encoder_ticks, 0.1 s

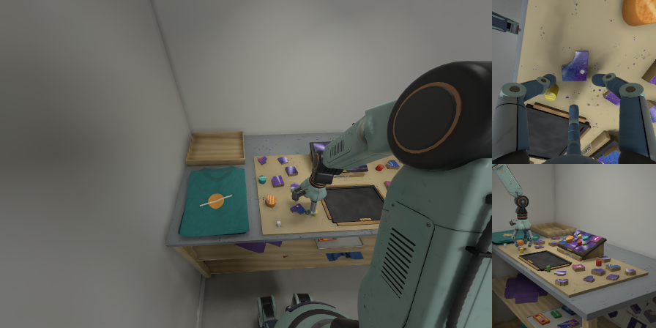R joints 9 20 122 3 30 -7, 383 -66 57, 0 0 -100, 100 -10 0, 64, tips 0 -40 147, 35 20 147, -35 20 147. Torso joints 270. Base. Camera 52 205 678, 68 -4 -74, -6 -100 0
2156,2273,3434,2083,2393,1974,64,0,-40,147,35,20,147,-35,20,147,270,0,0,2048

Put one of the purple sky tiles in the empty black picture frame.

2155,2300,3435,2085,2365,1966,64,0,-40,147,35,20,147,-35,20,147,269,0,0,2048
